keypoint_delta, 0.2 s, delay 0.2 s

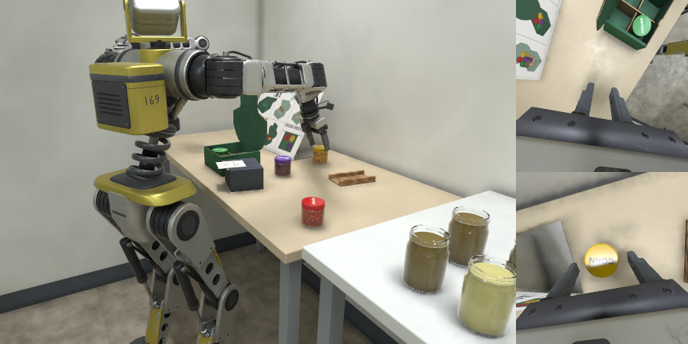R 241 376 1434, 33 93 18, 48 0 -88, 86. L -207 205 1594, 14 98 -15, -72 0 -69, 29. Base. Camera 1250, 0 32 95, 100 0 0

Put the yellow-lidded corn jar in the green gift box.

R503508501499499500500499501 L499500500 B500500500
